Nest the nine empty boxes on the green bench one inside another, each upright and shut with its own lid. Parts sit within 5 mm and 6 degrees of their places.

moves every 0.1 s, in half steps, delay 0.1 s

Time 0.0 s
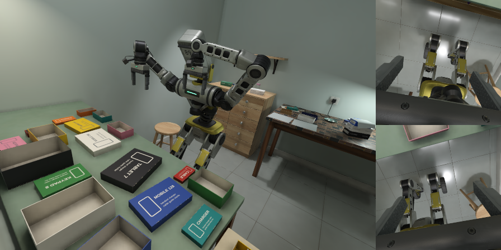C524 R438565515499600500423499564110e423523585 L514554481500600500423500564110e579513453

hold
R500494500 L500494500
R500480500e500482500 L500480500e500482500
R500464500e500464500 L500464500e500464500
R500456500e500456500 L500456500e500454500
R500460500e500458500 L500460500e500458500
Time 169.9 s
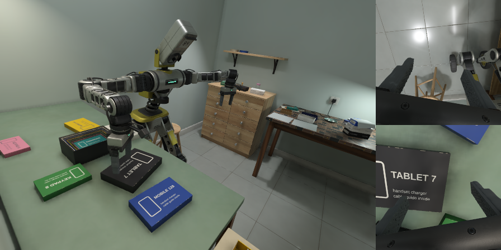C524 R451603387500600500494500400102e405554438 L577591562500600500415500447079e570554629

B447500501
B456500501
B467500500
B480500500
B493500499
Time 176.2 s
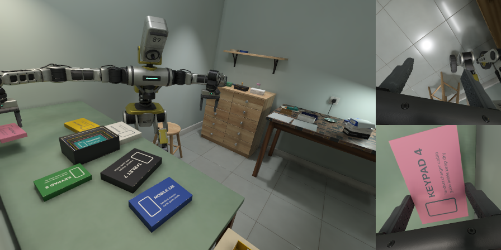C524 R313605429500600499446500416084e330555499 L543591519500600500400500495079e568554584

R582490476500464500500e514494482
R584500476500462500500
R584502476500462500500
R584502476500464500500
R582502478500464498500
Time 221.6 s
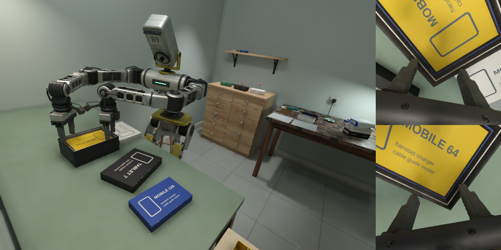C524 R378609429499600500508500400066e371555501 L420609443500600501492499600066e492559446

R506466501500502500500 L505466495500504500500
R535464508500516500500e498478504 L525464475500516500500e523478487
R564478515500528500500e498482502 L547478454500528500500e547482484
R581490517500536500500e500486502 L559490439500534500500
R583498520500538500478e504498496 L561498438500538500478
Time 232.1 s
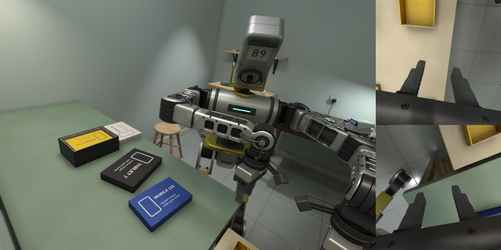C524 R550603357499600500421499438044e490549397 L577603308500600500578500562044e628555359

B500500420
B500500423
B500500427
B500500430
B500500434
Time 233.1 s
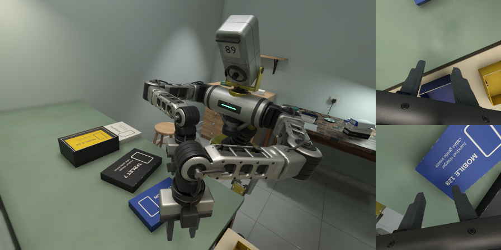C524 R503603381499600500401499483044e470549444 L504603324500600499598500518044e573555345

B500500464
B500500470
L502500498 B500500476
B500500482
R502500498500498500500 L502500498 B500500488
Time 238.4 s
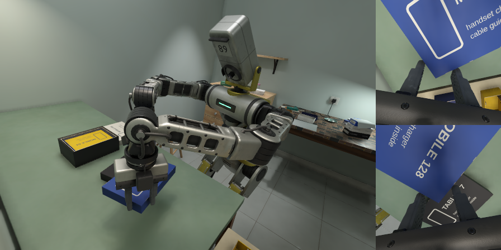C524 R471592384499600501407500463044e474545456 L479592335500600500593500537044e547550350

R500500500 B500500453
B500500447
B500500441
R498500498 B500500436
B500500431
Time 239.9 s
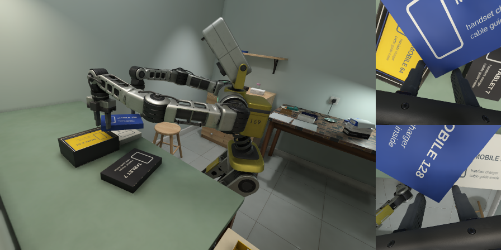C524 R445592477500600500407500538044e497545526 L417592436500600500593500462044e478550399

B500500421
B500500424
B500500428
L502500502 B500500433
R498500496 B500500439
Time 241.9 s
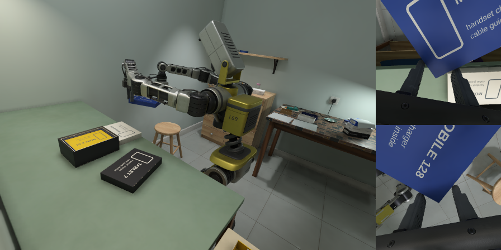C524 R460592555500600501442499582044e528545571 L414592535500600500558500418044e443550474

B565500500
B566500499
B565500499
L504500502 B561500500
B555500500
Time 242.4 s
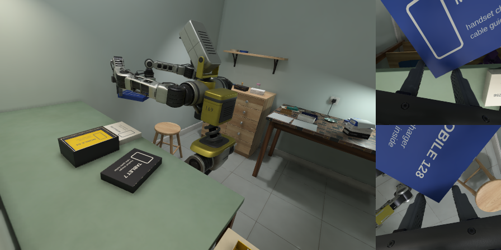C524 R434592579500600500442500582044e502545595 L388592559500600500557500418044e417550497

B547500500
B538500500
B527500500
B515500500
B504500502
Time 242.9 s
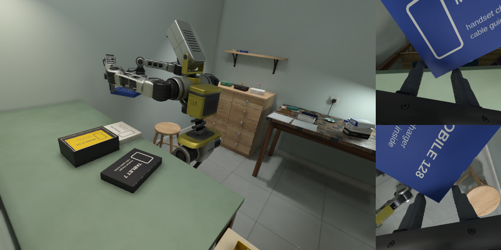C524 R418592593500600500442500582044e489545607 L373592574500600500558500418044e403550510

B499500507
B499500515
B500500525
R496500498 L502500500 B501500534
B501500542
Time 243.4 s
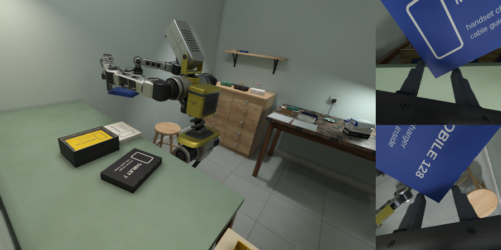C524 R414592587500600500438500578044e482545604 L370592565500600500562500421044e404550501

B501500549
R496500498 B500500556
L504500500 B500500563
R498500496 L504500500 B500500569
R498500496 B500500573
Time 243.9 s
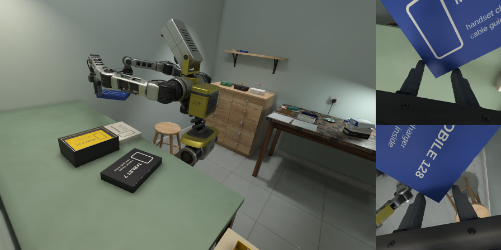C524 R401592564500600500423500564044e463545594 L362592534500600500577500436044e409550477

B500500577
R498498498498500500500 B500500580
B500500582
R498500496 L502500502500500500500 B500500583
R500500496 B500500584
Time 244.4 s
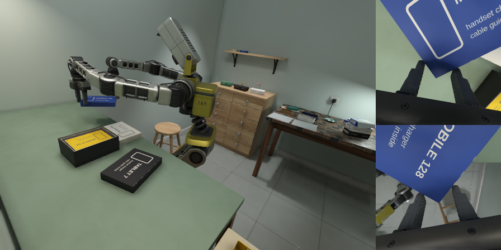C524 R391592528501600500408500539044e441545574 L362592487500600500592500461044e424551446

B500500583
B500500580
B500500577
B500500574
B500500569
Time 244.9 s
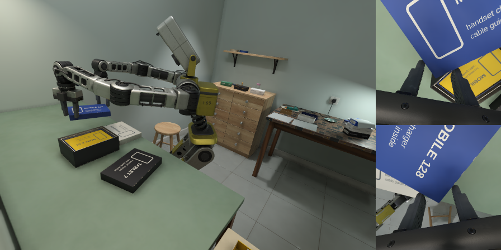C524 R391592492500600500401500512044e428545553 L375592445499600500599500488044e443551425

L501498506 B500500564
B500500557
R498500500 B500500550
B500500543
L499500506 B500500535
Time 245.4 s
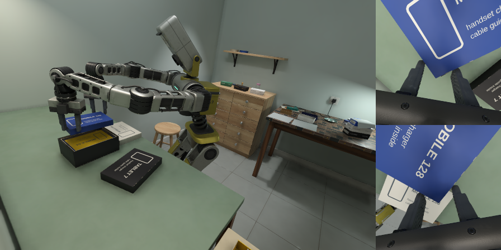C524 R399592464500600500401500489044e421545532 L394592415500600499599500511044e465550410

L499500506 B500500526
B500500517
R500498500 L499500508502502500500 B500500508
hold
hold
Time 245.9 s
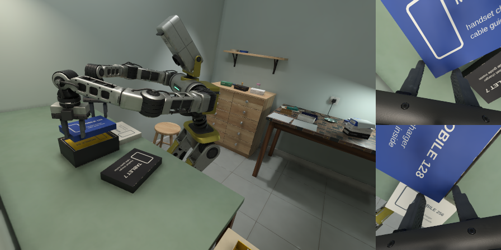C524 R404592454500600500402500481044e420545524 L403592404500600500598500519044e474551406

R500500498
hold
hold
R491518509500504500500 L488516518502504500500
R484534520500506500500 L477534531
R479542525500506500500 L472542538502506500500
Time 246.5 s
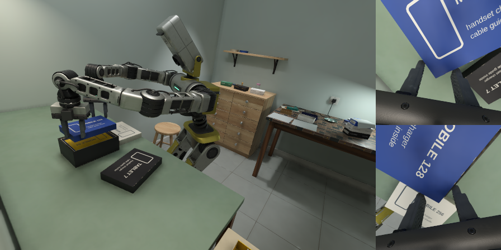C524 R403594456500600501402501482044e418547526 L401594406500600500598500518044e472552408

R482536522 L476538535502506500500
R489522513498504502500 L485524526
hold
R500500496498502500500
hold
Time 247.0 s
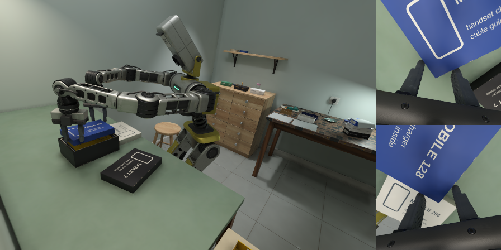C524 R400601460500600501401500484044e416550530 L397601411500600500599500516044e469554412

hold
R504512496492502501500 L503506506498502498500
R505526493488502499500 L505510505494504499500
R504524496490502499500 L503510508494502499500
R500514496492502499500 L501506508496502498500
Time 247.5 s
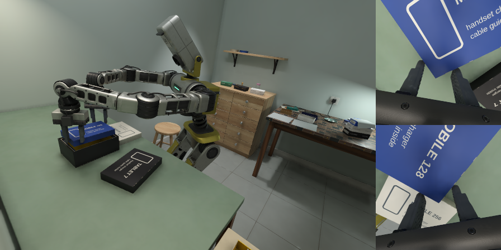C524 R400604460501600497401500484044e415553533 L397602411500600496599501515044e469555411

R500506498 L499506510
R498506498 L499506510
R498508498 L499510508
R500510496 L501512508
R500508496 L501510506
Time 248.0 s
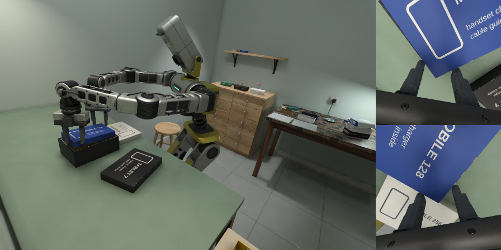C524 R400607461501600495401500484044e415554534 L397604411501600494599500515044e469556411

R501504494 L503504506
R503500494500502502500 L502504504504502502500
R503498492502502504500 L504508504506502503500
R501498492505500505500 L502510504506502503500
R499498494505500505500 L500510504508502503500
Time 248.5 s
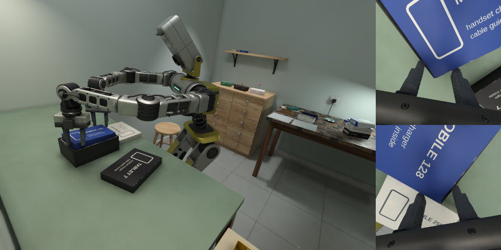C524 R401608460500600497401499485044e415554532 L398606411499600496599502515044e470557409

R499500494502502502500 L498508504
R499500492 L498506504506502499500
R499500494502502498500 L499508506506502497500
R499502494502500498500 L501510506505502495500
R500504496502500498500 L499510508
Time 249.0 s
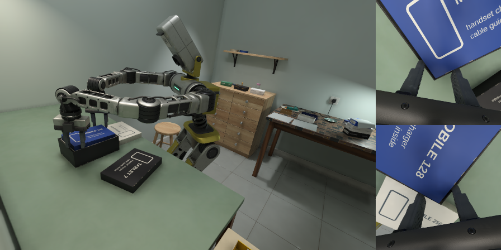C524 R401608460499600501401500485044e416554529 L398608410499600500599501515044e470559410

R498506496 L499508508
R500504496498502500500
R500502496498502500522 L501500508502502500522
hold
L500502502502500500500
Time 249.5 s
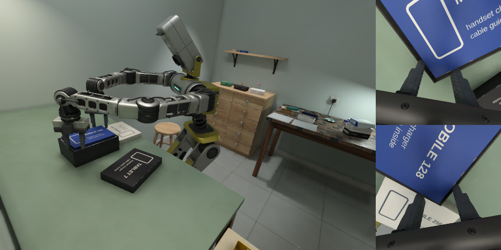C524 R400608459500600502401500485066e417554528 L397609411500600501599500514063e470559410

hold
hold
hold
R500484500 L500484500
R500468502500496500500 L502468504500498500500
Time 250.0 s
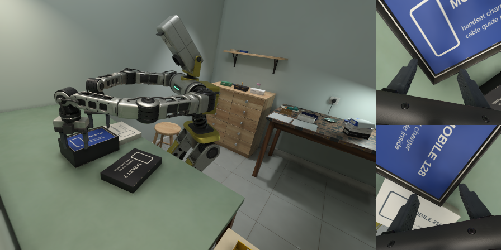C524 R400608459500600502401500485066e417554529 L397609411500600502599500514066e470559411

R495468509498486500500e497474508 L517464522500486500500
R492480515498474500500e494482517 L531476541500474500500e525492469
R490490519500466500500 L538488552500468498500
R490496519500464500478 L541496558500464498478
R488500520500464500500 L541500558500464500500
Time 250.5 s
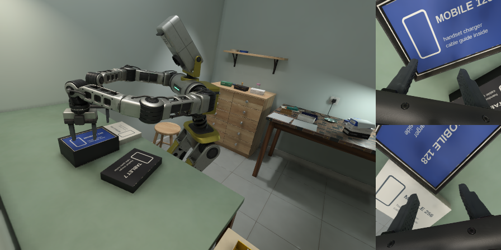C524 R399602462500600501406500465066e416550531 L404602420500600501594500533066e474557406

R486500520500464500500 L541500558500464500500
R488500520500464500500 L543500557500464498500
R488502521500464500500 L543502557500464498500
R490502519500466500500 L541502558502464498500
R490500519500466500500 L541500558502462500500e505502495
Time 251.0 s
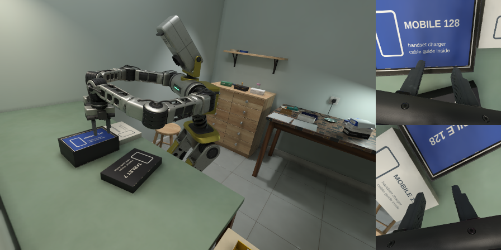C524 R396603468500600501423500436044e414551537 L415603435500600500579500562044e478559401

R490500519500464500500 L541500558500462500500e505498495
R488500520500464500500 L541500558500464498500
R488502520500464498500 L541502558500464498500
R488500520500464498500 L541500558502464498500
R490500521500466500500 L541500558502464500500
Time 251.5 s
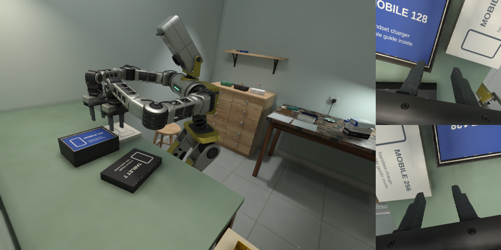C524 R393603473500600501448501415044e412552541 L427603451500600500553500585044e478560401

R490500519498466500500e497492523 L541500558500464500500
R488500520498464500500e497492523 L541500558500464498500
R488500520500464500500e496502517 L541500556500464498500
R488500520500464500500e498500516 L541500556500464500500
R490502519500464500500e498502516 L541502558500464500500e480502520
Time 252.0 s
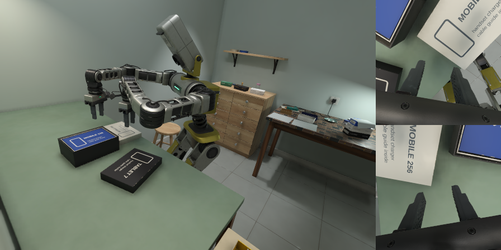C524 R390603479500600500482500402044e411551547 L439603467500600500520500598044e474561405

R488500520500466500500e498504520 L541500558500462498500
R490498519500466500500 L539498556500464500500
R492502517500472500500 L534502546500470500500
R493500511500480500500 L524502533500478500500
R496500504500488500500 L514500518
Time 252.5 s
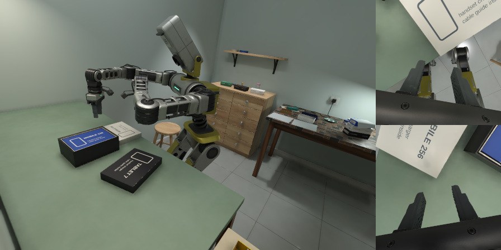C524 R387603483500600500509500400044e411552551 L449603480500600499491501600044e468560412

L505500505502496500500
hold
hold
R504520502 L496520498
R508542503 L492542497
